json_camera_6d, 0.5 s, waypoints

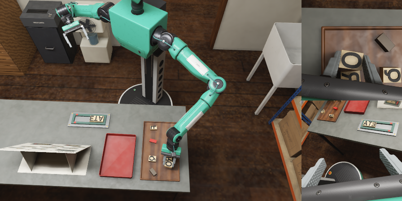R -467 -383 1484, 42 89 19, -89 45 -12, 110. L 108 379 1365, -12 89 44, -97 -19 13, 44. Base. Camera 1405, 0 -56 -83
{"right": {"position": [-0.467, -0.383, 1.484], "rotation": [0.194, 0.113, -0.974, -0.886, 0.447, -0.125], "gripper": 0.110}, "left": {"position": [0.108, 0.379, 1.365], "rotation": [-0.198, 0.413, -0.889, -0.973, -0.192, 0.128], "gripper": 0.044}, "base": [0.000, 0.000, 0.000]}

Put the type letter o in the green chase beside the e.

{"right": {"position": [-0.467, -0.383, 1.484], "rotation": [0.194, 0.112, -0.975, -0.886, 0.447, -0.125], "gripper": 0.110}, "left": {"position": [-0.008, 0.307, 1.382], "rotation": [-0.454, 0.355, -0.817, -0.873, -0.362, 0.328], "gripper": 0.029}, "base": [0.000, 0.000, 0.001]}
